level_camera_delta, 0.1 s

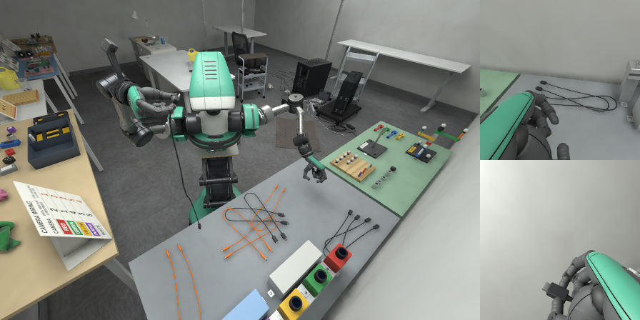R -141 229 440, 100 10 2, 2 1 -100, 6, tips 18 32 107, 18 60 108, 6 45 63, -10 43 56, -22 42 51. L 385 756 670, -15 87 -47, -95 1 32, 17, tips 17 -25 106, 17 -70 108, 6 -44 74, -10 -40 66, -21 -39 60. Base. Camera 1748, 2 68 74, 100 -2 0

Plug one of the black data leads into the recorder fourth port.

R500500500500500500494t500502498i501494497m500499501r500500500l501499501 L500500500500500500501t500501500i500501500m500501500r500500499l501500500 B500500500
